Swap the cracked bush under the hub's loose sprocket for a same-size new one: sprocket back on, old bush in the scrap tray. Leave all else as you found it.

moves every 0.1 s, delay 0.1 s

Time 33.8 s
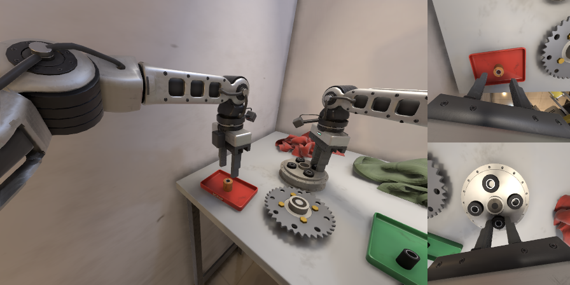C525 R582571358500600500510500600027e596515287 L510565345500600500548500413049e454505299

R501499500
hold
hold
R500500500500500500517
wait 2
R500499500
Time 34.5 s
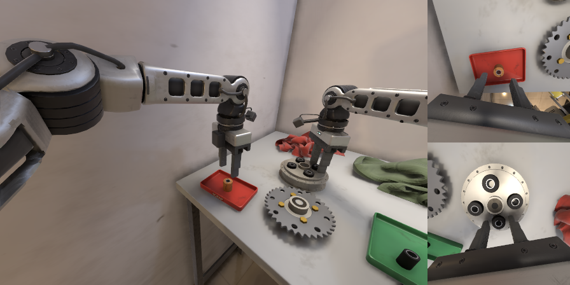C525 R582571358500600500510500599044e596515287 L510565345500600500548500413049e454505299

R500489500
R498478498500499500500
R493474492500496500500
R487479485500492500500
R478488475500486500500e511485484
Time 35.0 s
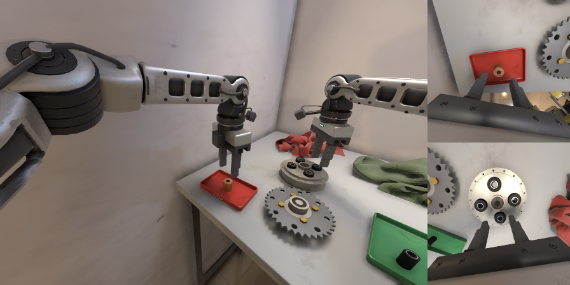C525 R581564356500600500507500600044e596512286 L510565345500600500548500413049e454505299

R470495466500480500500
R466499461500477500500
R465500460500477500500
R465500461499478500500
R467500463499479500500
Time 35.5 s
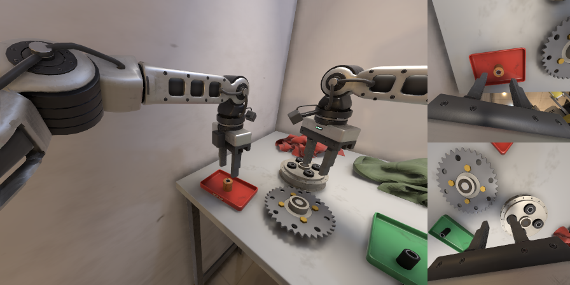C525 R565560338500600501471499596044e603506276 L510565345500600500548500413049e454505299

R473501469499479500500
R480503477500482501500e502497496
R485508483500489501500
R488513487
R493510493
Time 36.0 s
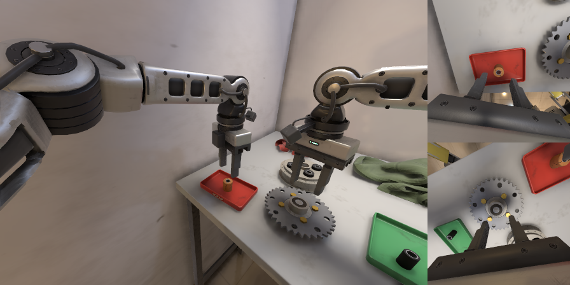C525 R551563322500600501441499581044e605505274 L510565345500600500548500413049e454505299

hold
hold
R500500500
R500501500500500500516
R500507500
R500514500
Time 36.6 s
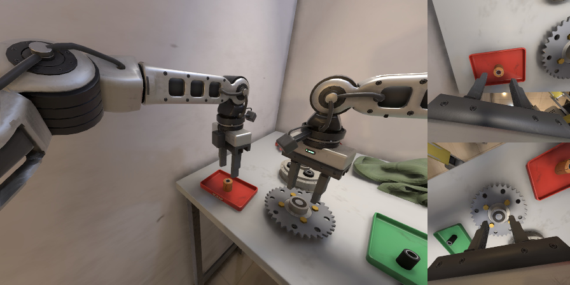C525 R550565320500600500441500581044e605506274 L510565345500600500548500413049e454505299

R500517500
R500517500
R500515500
R500511500
R500506500
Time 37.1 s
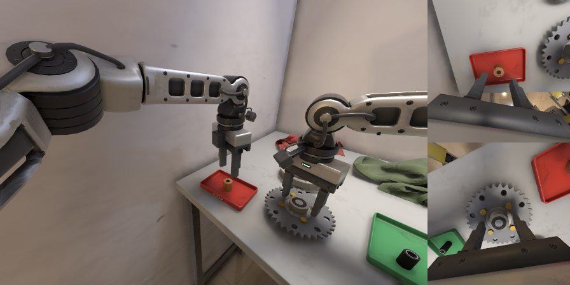C525 R550573321500600500441500581060e606509275 L510565345500600500548500413049e454505299

R500502500
hold
hold
R500500500499500500460
R500500500499500500460
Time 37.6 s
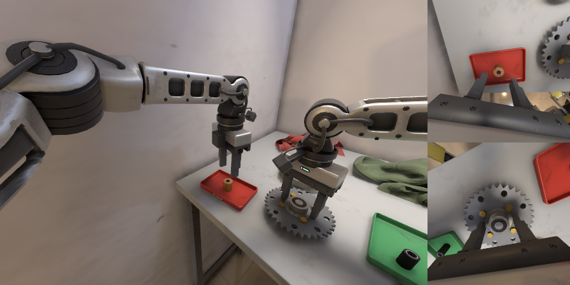C525 R550574320500600500441500581057e606509276 L510565345500600500548500413049e454505299

R500500500500500500460
R500500500500500500490
R500494500500500500490
R500484500500500500490
R500470502e497487495
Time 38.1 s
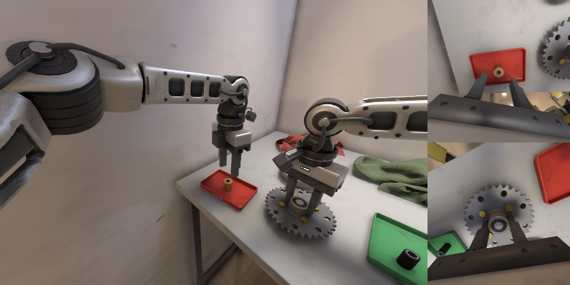C525 R550573320500600499441501581040e606509276 L510565345500600500548500413049e454505299

R501459503e496484494
R506459512e495488497
R515466527e493494503
R523477539e490498509
R528487546e487502514
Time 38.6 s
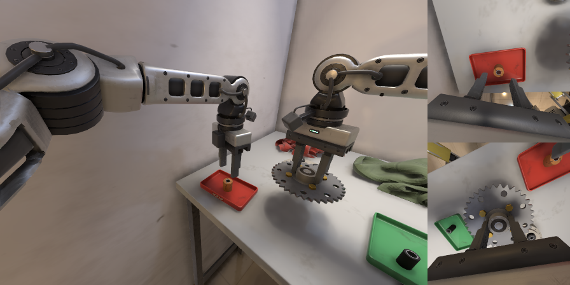C525 R556555331500600499441500581040e602504276 L510565345500600500548500413049e454505299

R529493548e483505518
R528494547e479506521
R525496542501499500500e477507521
R521501535e478509520
R515508525e484511516
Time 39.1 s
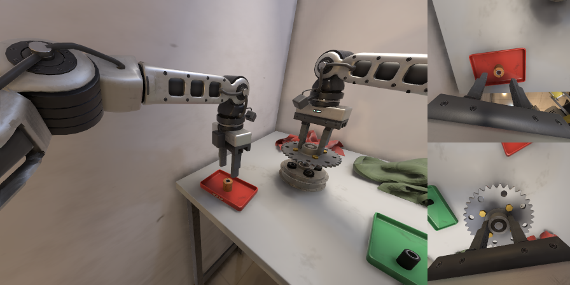C525 R570553353499600499440500580040e593507285 L510565345500600500548500413049e454505299

R508514514e493510509
R503513505e499506504
R501506501500500499500e500502501
hold
hold
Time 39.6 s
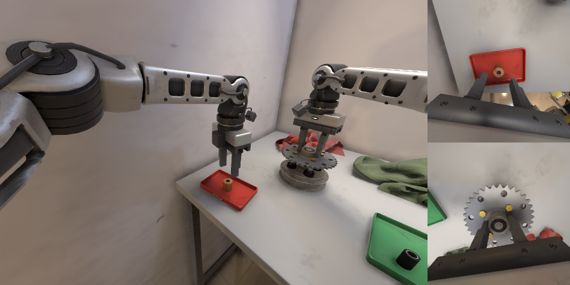C525 R573559359500600500440500580040e589512289 L510566345500600500548500413049e454505299

hold
R500498500
R499500499
R499502499
R500503499
R500503500
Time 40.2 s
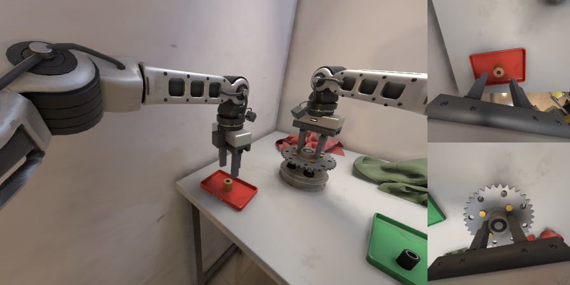C525 R573561359500600500440500580040e590512289 L510566345500600500548500413049e454505299

R500503500
R499502499
R500502499
R500502500
R500502500
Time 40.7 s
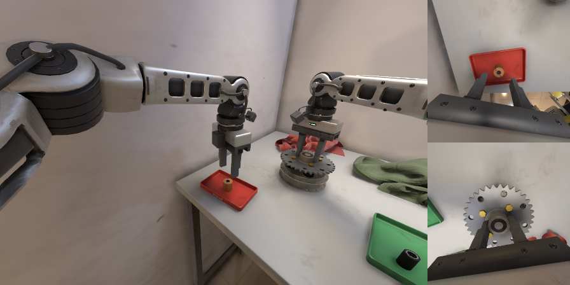C525 R573564359500600499440501580040e591513289 L510566345500600500548500413049e454505299

R499502499
R500502499
hold
R500499500
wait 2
R500502500500500500519
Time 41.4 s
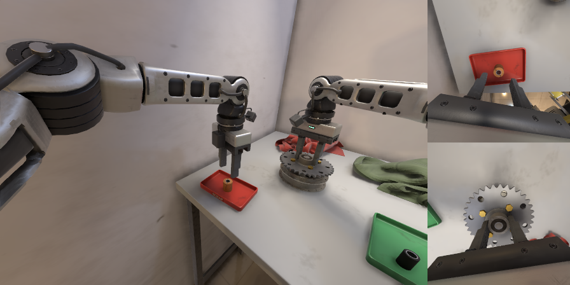C525 R573566359500600500440500580040e591514289 L510566345500600500548500413049e454505299

R500503500
hold
R500499499
R500488499
R500476500
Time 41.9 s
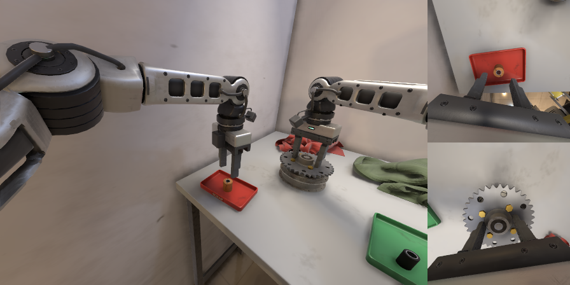C525 R573566359500600500440500580059e591514289 L510566345500600500548500413049e454505299

R500467499
R499463496
R499461492
R498462489
R498467488
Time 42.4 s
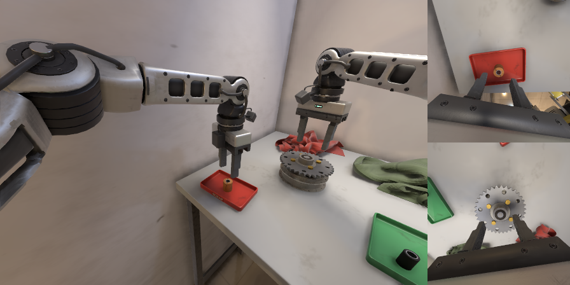C525 R573549357500600500440500580059e588508288 L510566345500600500548500413049e454505299

R498475489
R499486493
hold
hold
hold
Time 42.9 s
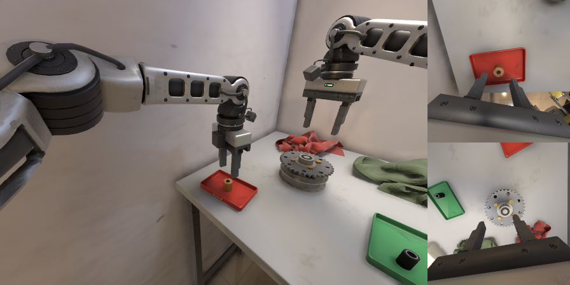C525 R572537352500600500440500580059e588503285 L510566345500600500548500413049e454505299

hold
L501487499
L502473498
L503464497
L503462497
L503464498
